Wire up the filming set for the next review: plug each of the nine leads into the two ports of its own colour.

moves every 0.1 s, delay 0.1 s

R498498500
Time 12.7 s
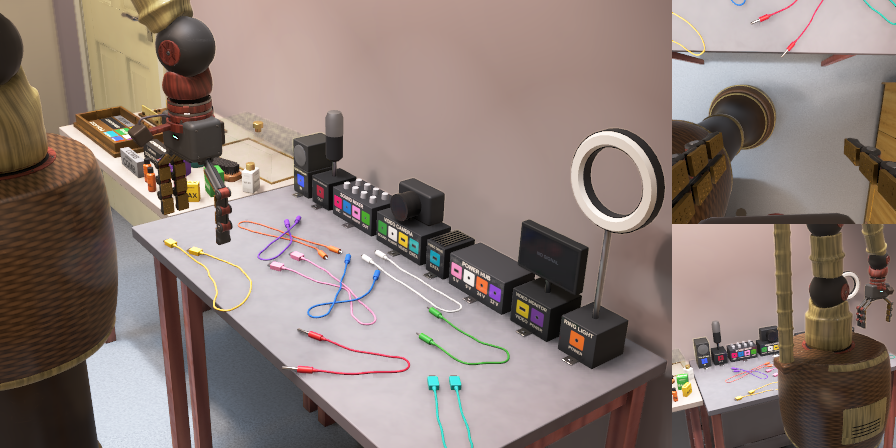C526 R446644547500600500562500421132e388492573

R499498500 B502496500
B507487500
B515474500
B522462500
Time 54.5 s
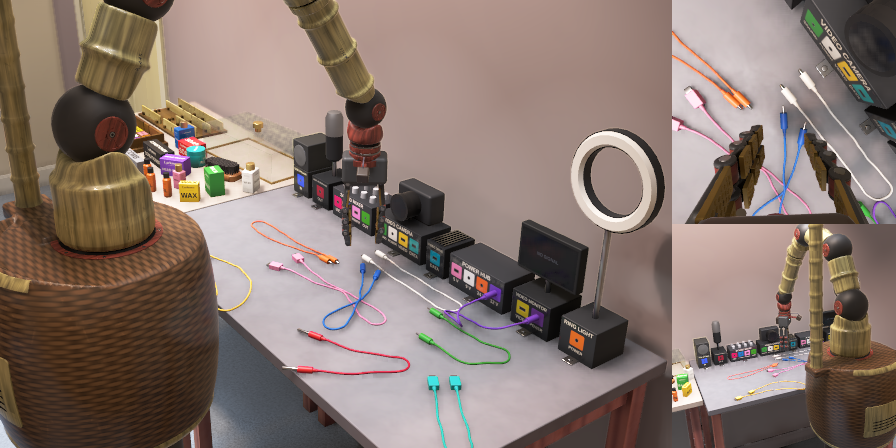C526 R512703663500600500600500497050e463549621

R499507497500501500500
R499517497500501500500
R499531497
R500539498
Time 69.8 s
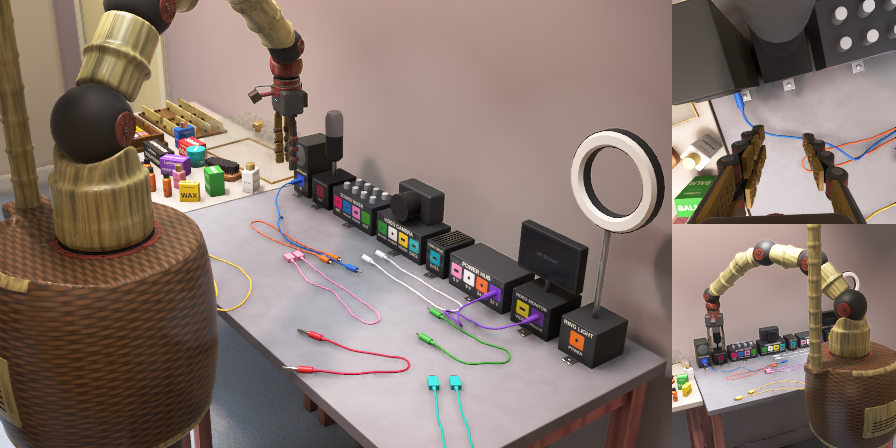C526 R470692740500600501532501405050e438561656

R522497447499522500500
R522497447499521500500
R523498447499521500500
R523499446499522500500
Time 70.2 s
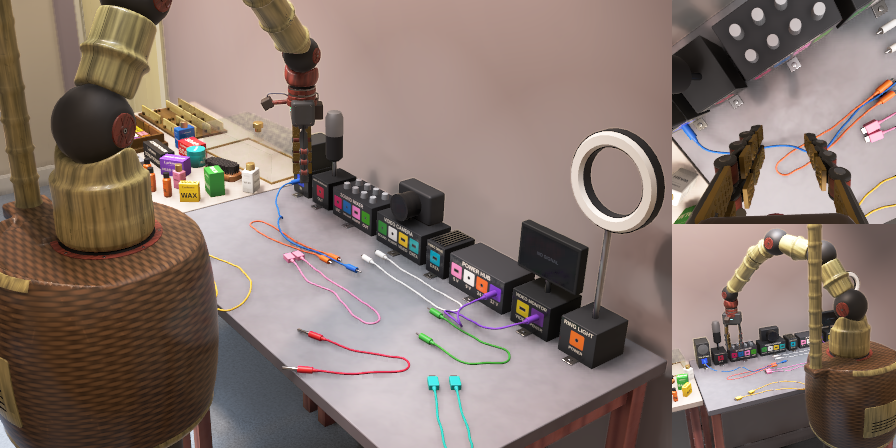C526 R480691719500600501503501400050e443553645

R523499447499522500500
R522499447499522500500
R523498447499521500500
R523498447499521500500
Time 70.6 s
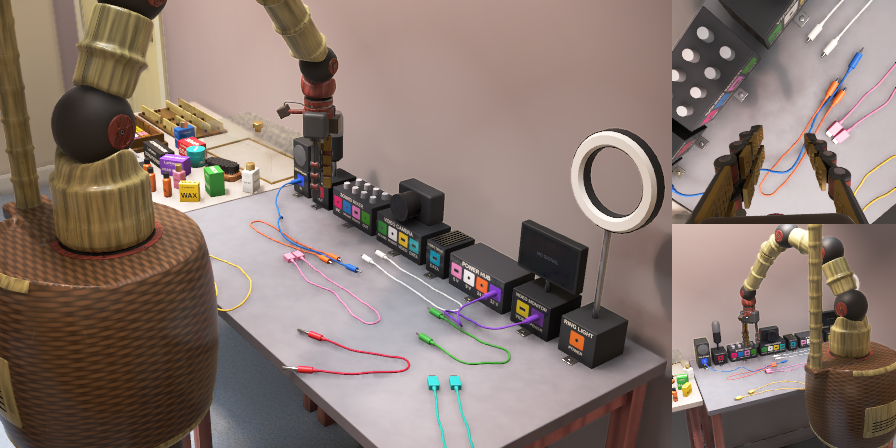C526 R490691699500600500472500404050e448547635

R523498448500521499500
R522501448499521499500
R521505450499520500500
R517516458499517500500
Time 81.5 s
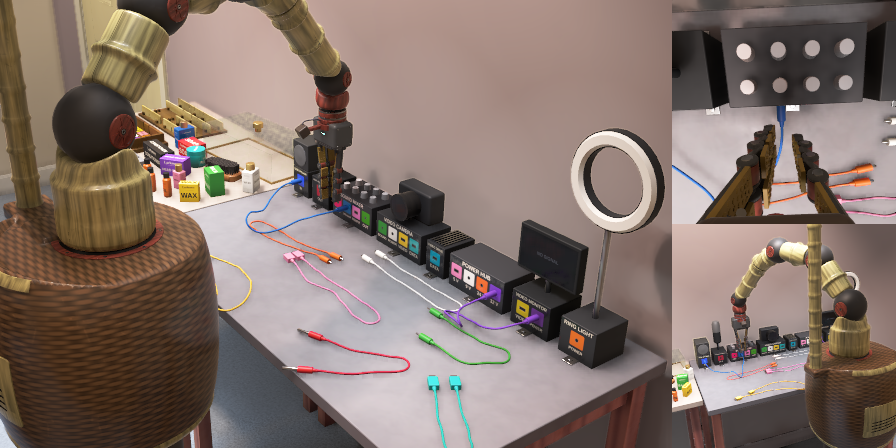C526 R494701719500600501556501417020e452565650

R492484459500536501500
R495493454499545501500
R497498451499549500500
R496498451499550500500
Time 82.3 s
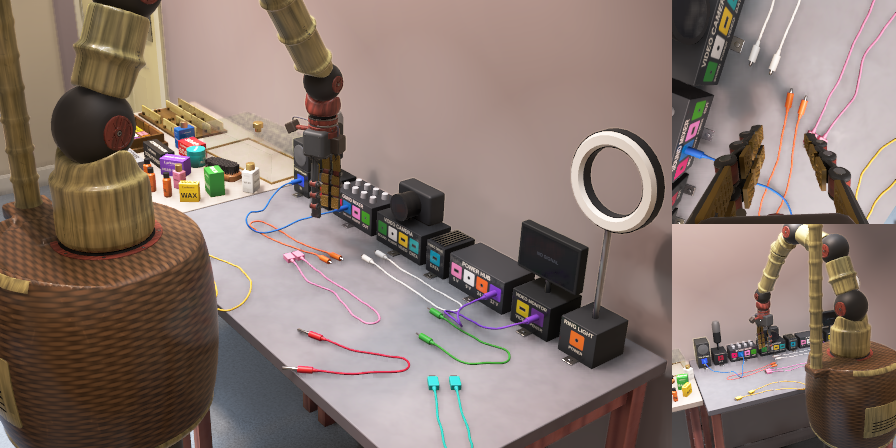C526 R490697682500600501439501421050e450545630

R498522480500520500500
R499517490500510500500
R500509497
hold
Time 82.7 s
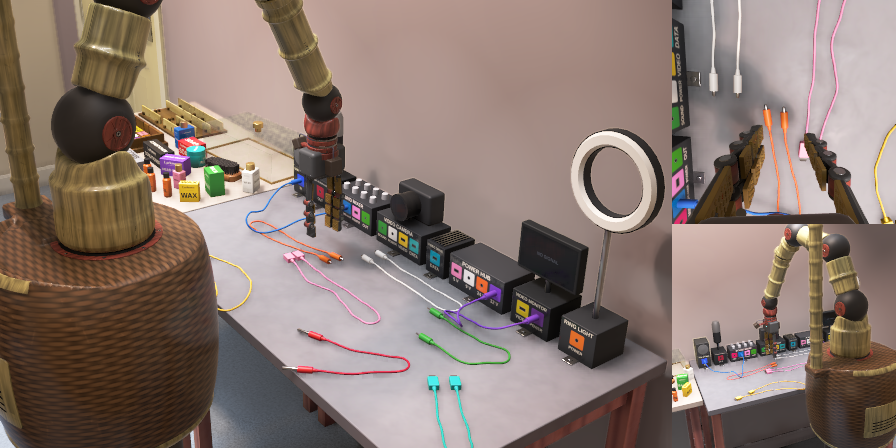C526 R490705677500600501424500434050e452549630

hold
hold
R498498498500500500470
R498500498
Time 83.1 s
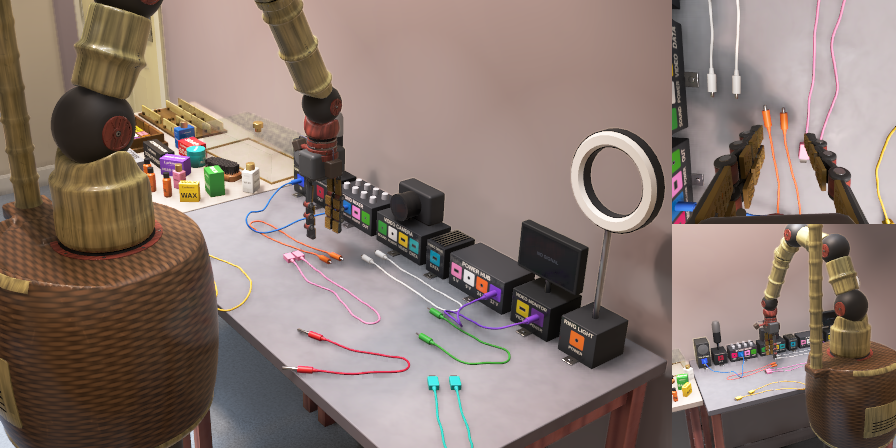C526 R490705677500600501425500434050e452548630

R498506498499500500500
R498514498
R498526498
R499533499
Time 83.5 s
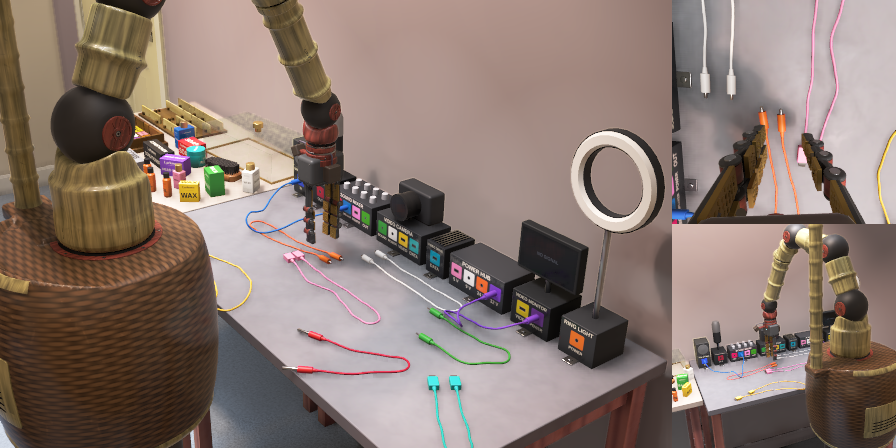C526 R489711677500600500425500434035e453553633

R499531498
R500522499
R501511500
R501506499
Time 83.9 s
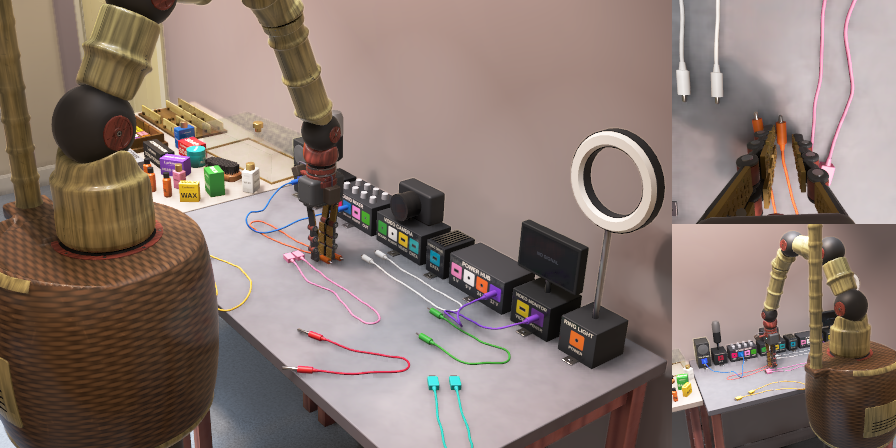C526 R489721677500600499425499434020e456560636

R501501500501501500500
hold
hold
R500500499500500500481
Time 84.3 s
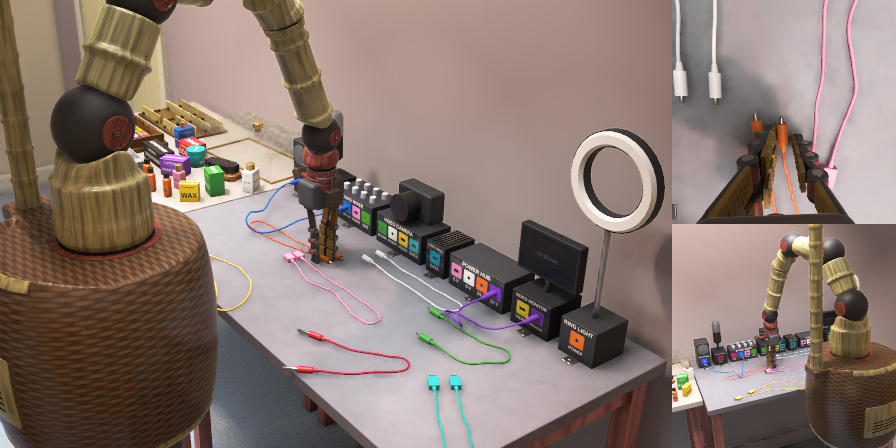C526 R489722677500600500424500435019e457561636

hold
hold
hold
hold
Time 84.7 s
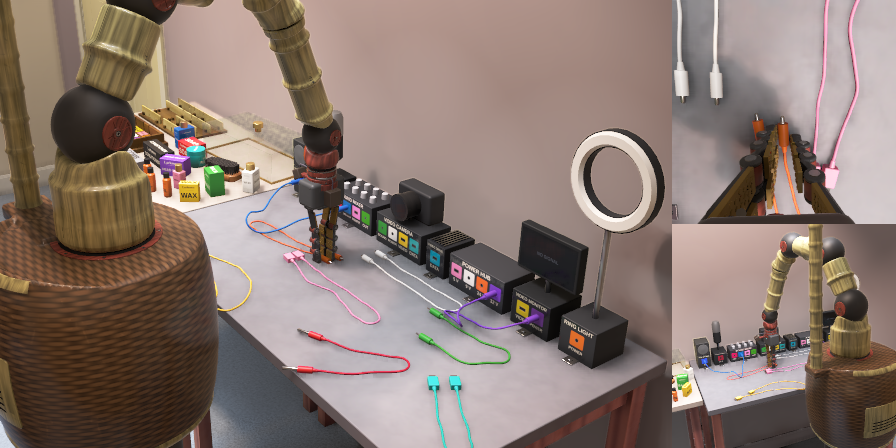C526 R489722677500600500424500435012e457561636

hold
hold
hold
hold
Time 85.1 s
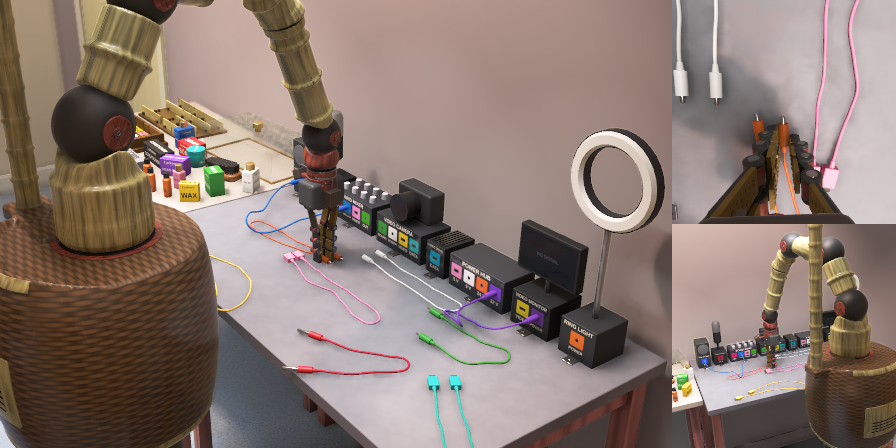C526 R489722677500600500424500435011e457561636

hold
R499492498
R499481498
R500456495500498500500
R499434488500495500500
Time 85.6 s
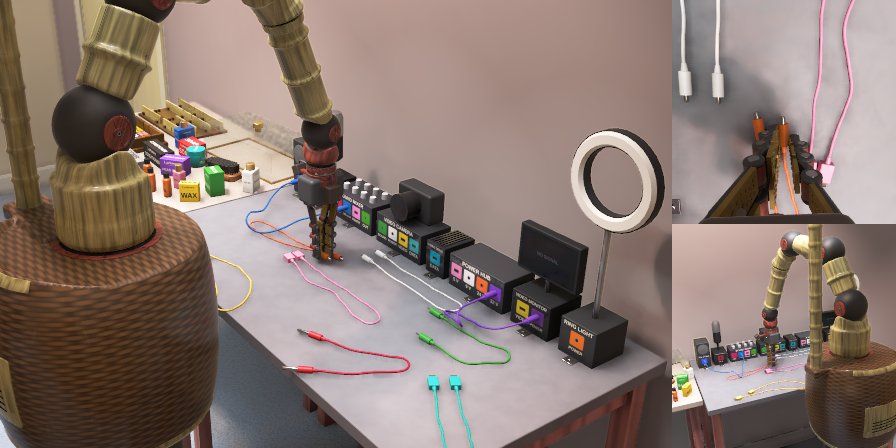C526 R489715676500600500425500434011e455555633

R498415477500491500500
R496410465499487500500
R495418457499484501500
R494434452499482501500
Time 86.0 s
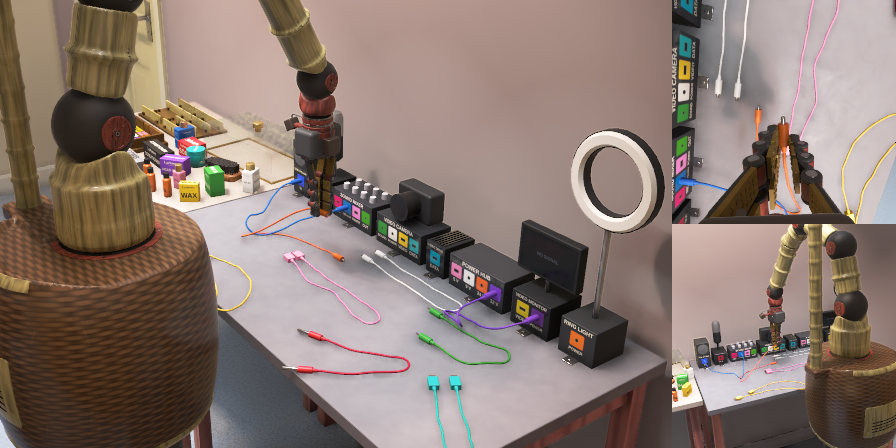C526 R488682665501600501436502423011e443530614

R494456451498481501500
R495472451498480501500
R494487451498480501500
R495494451499480500500
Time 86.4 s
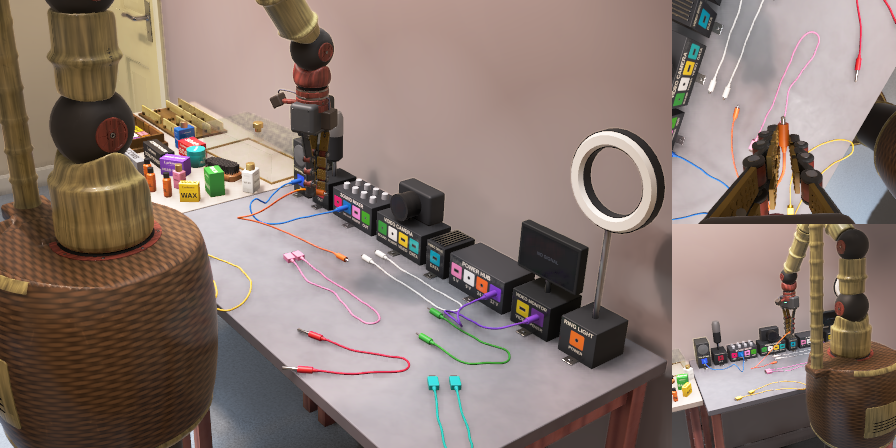C526 R486669646500600500459500409011e435520599

R497498453499481500500
R501499456499481500500
R510501462499481500500
R519504468499480500500
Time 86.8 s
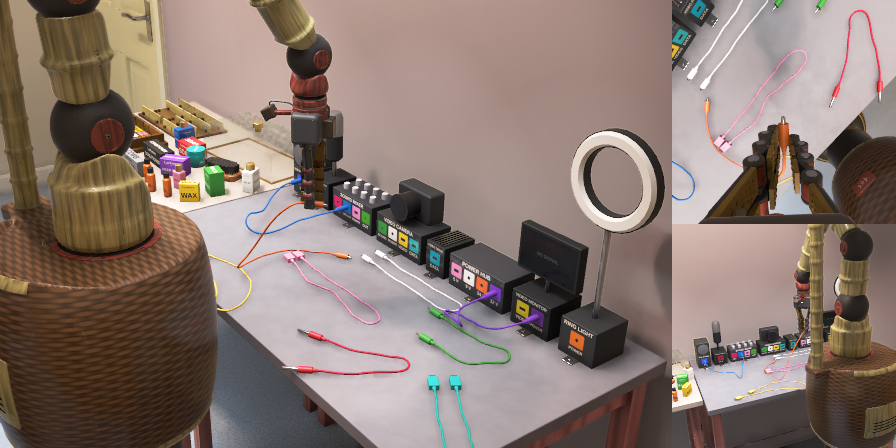C526 R487669629501600500484500401011e433518591

R530511476499480500500
R539518482500481500500
R549524489500481500500
R557526493500481499500
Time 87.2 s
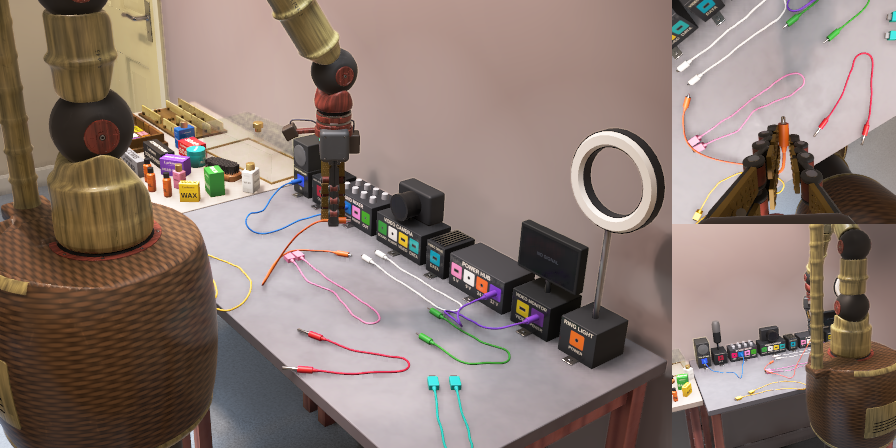C526 R502676622499600500511500401011e445523592

R561528497500480499500
R563528498500480499500
R563529499500481499500
R564528499500481498500
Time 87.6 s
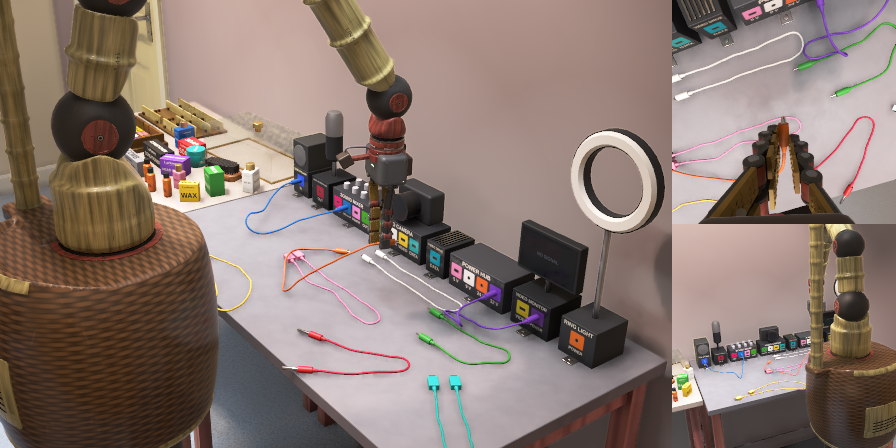C526 R527688621499600500537500407011e466537596

R564524500501483498500
R562520500501485498500
R555520501500490498500
R546524502500494498500
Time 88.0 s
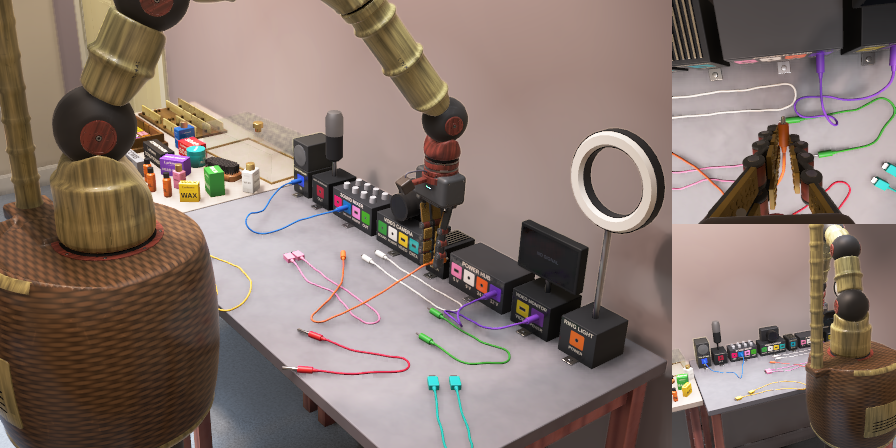C526 R551697621499600500555500417011e482552597

R531531504
R519535505500499499500
R508531504
R504520503
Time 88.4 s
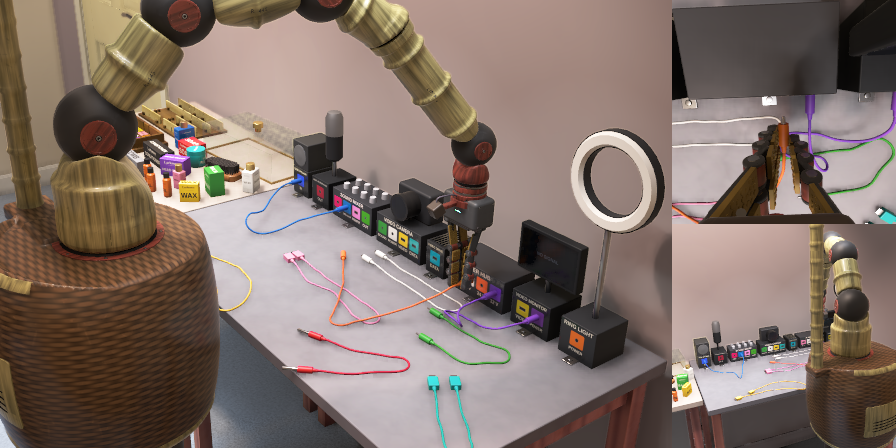C526 R561711623499600500557500418011e491566599

R500508502
R499501501
hold
hold
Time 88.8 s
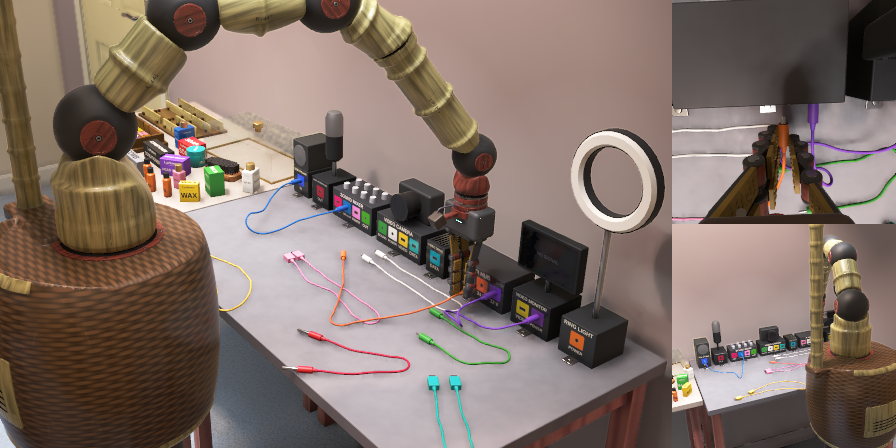C526 R561713623500600500557500418011e491567599

hold
hold
R498499501
hold
hold
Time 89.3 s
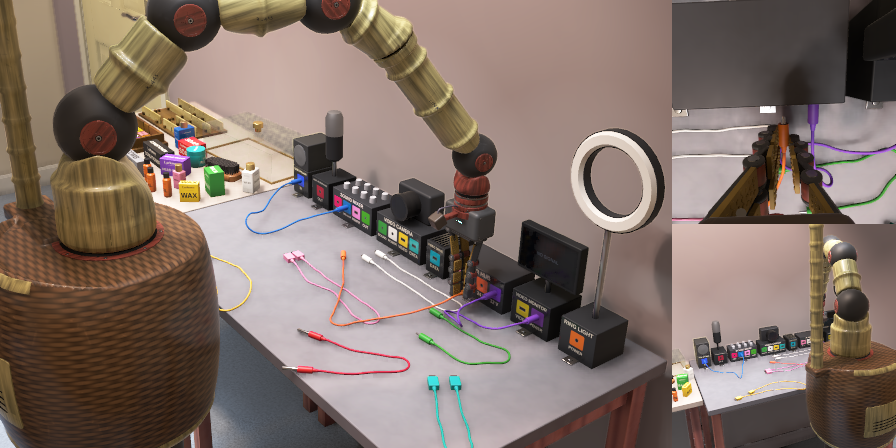C526 R561713624500600500557500418011e492568600

R498498501
hold
Re498507500
hold
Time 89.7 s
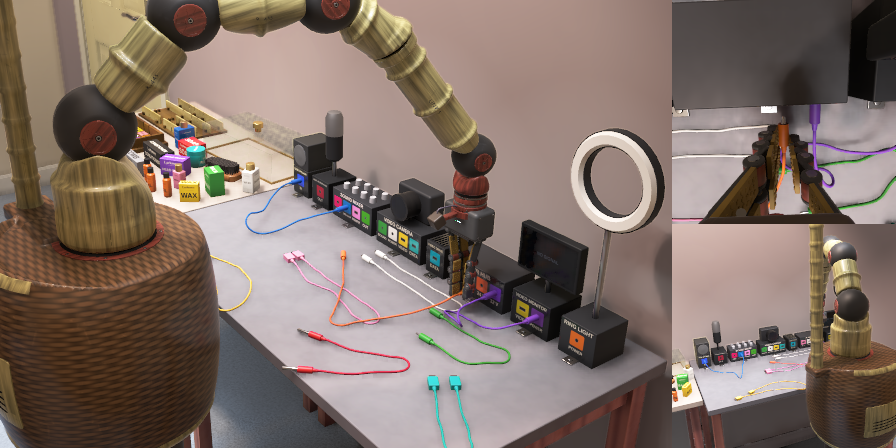C526 R561713624500600500557500418011e491568600

hold
R503497502500499499500
R506497505500498499500
R507497506
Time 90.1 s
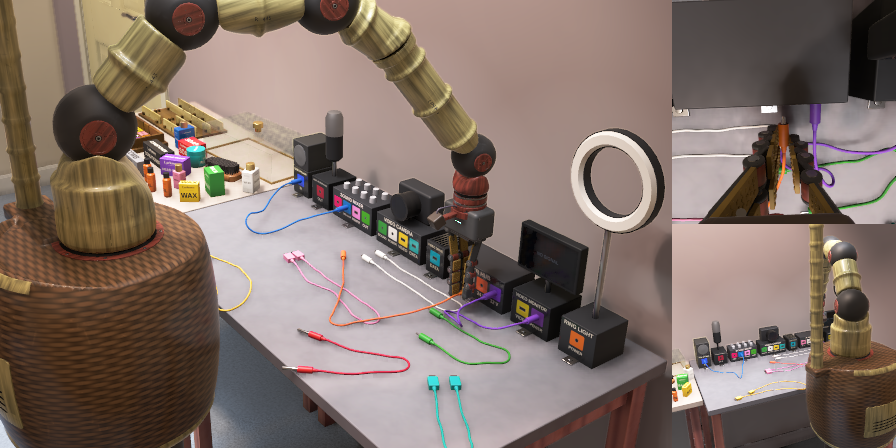C526 R562713624501600500558500419011e491569600

R506498505
R504498504
R504497504
R504497504501500499500
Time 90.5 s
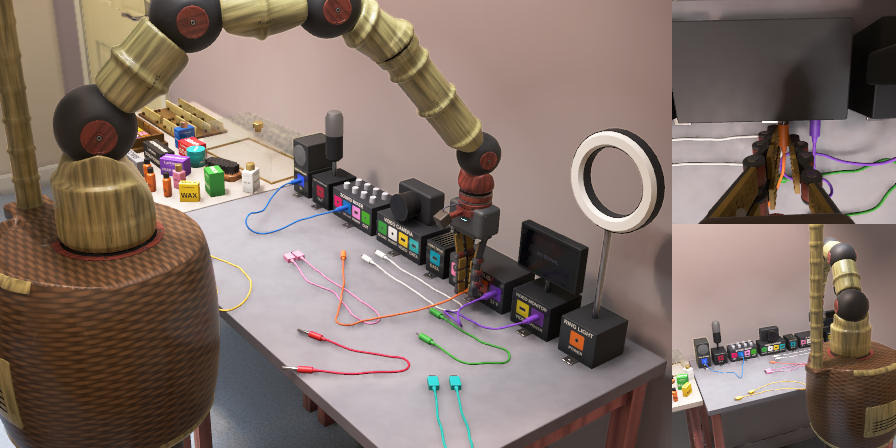C526 R564713626501600500559499419011e492570601

R504497504
R506496504
R508495506501499498500
R509495507
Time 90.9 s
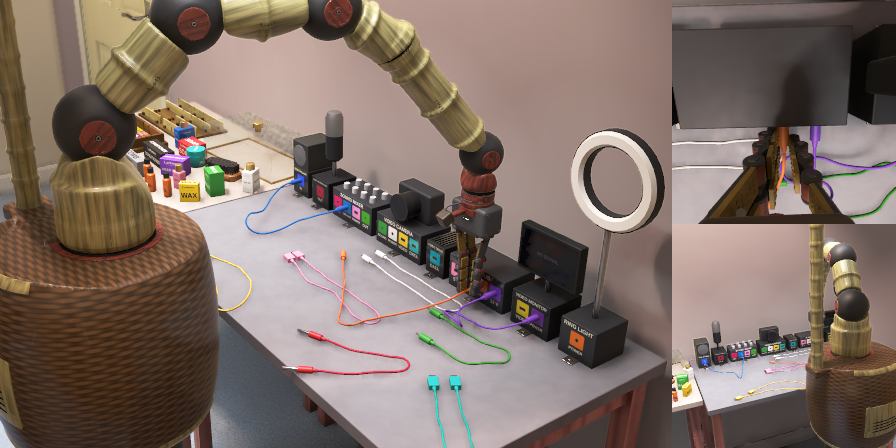C526 R565713627500600500559500419011e493571601

R511495508502500497500
R511494509
R512493509502500496500
R513492510
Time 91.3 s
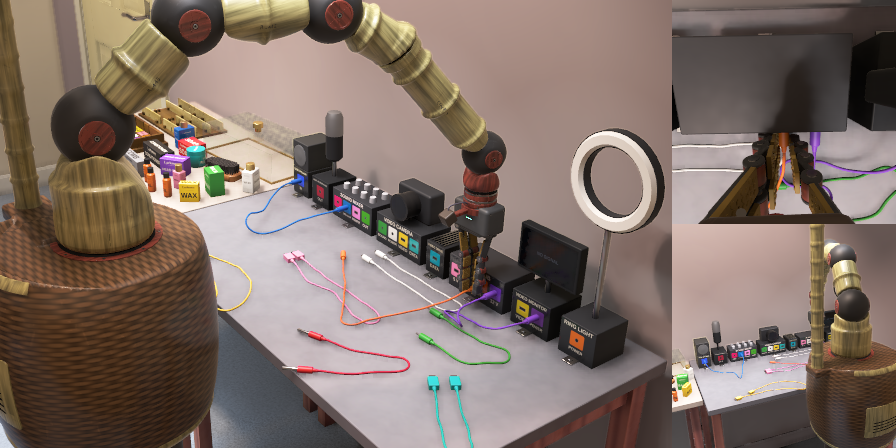C526 R566713628500600500559500419011e494573602

R512493509503500496500
R508494506502500497500
R504495503502500498500
R500497501501500498500
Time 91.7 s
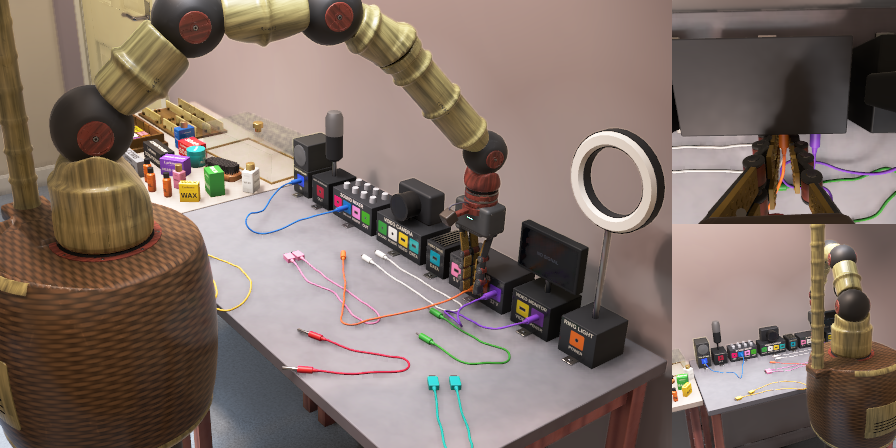C526 R567713628500600500559500419011e494573602

R496498498500500499500
R495498498
hold
hold
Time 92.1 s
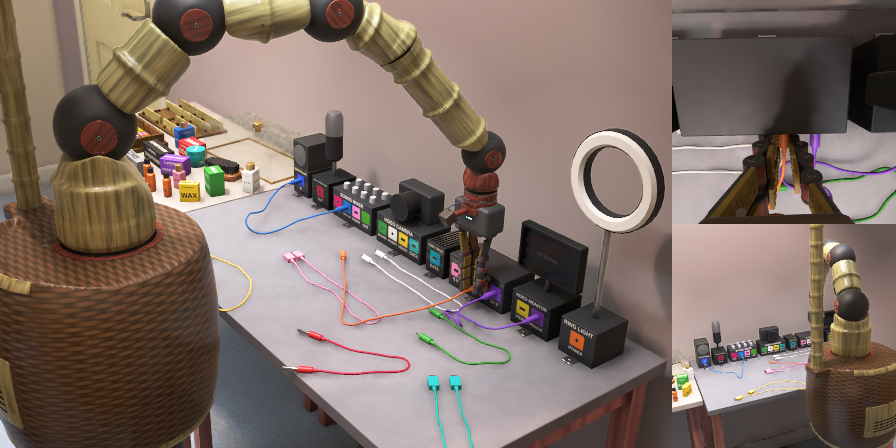C526 R567713628501600500559499419011e493571601

R497498499500500501510
R498498500500500501509
hold
hold
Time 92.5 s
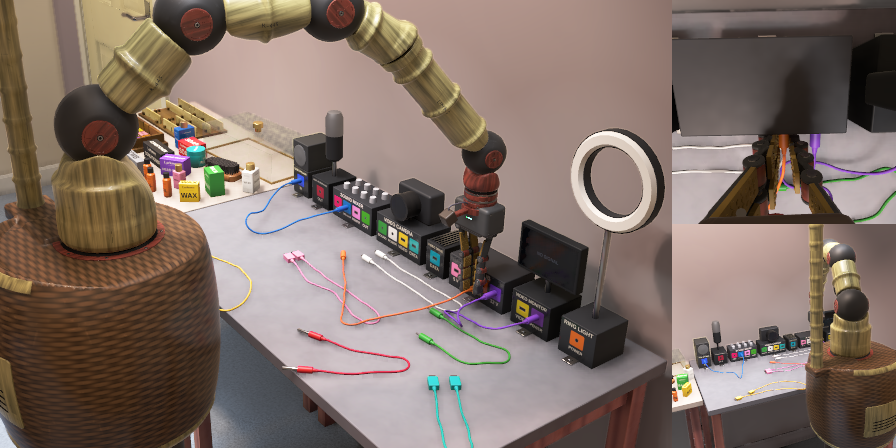C526 R567713628500600500559500419012e493571601

hold
hold
hold
hold
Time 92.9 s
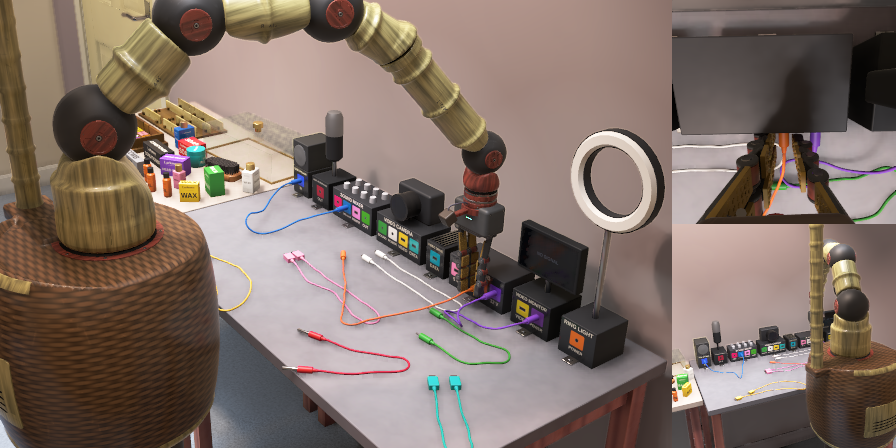C526 R566713628500600500559500419020e493572601

R496492499
R493484497
R489469494
R483460492500499500530
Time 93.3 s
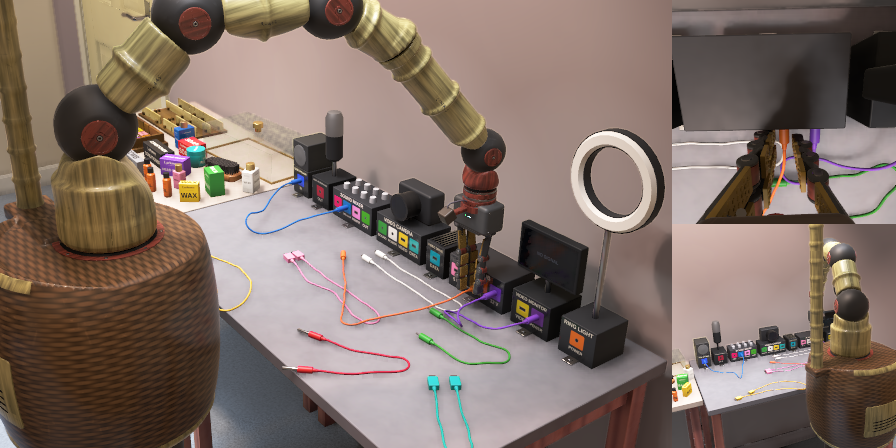C526 R565710627501600500559500419020e491566600

R475455498500496500500
R468460507500492500500
R463472521500487500500
R460484531499484501500
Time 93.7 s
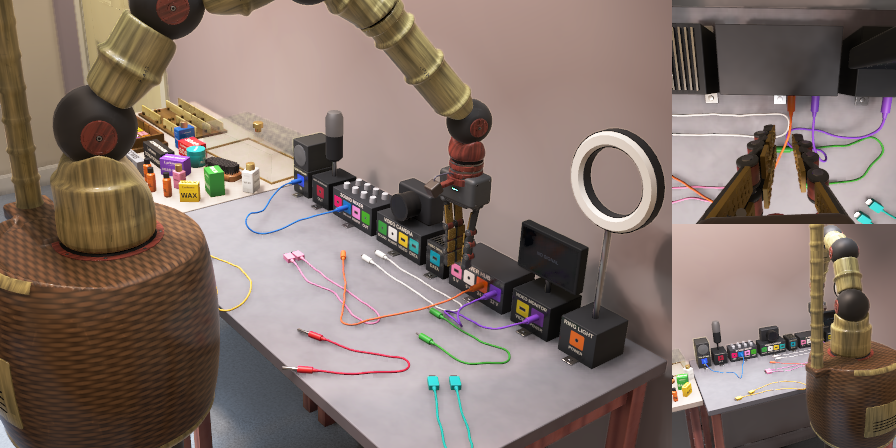C526 R555694627502600501565500424020e480551600

R458494538499482501500
R459497541500481501500
R459498541500481501500
R459498540500481501500
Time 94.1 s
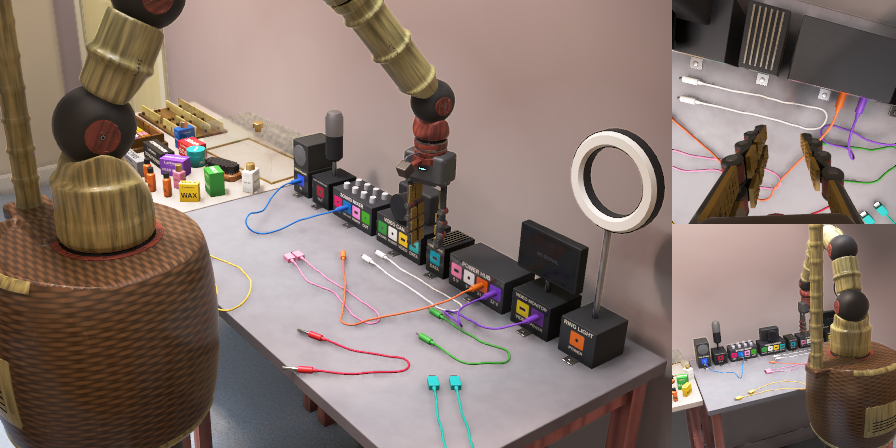C526 R539692642501600500582499442049e472547608

R459498539501481501500
R459498539501480501500
R460498540501481500500
R460499540501481500500
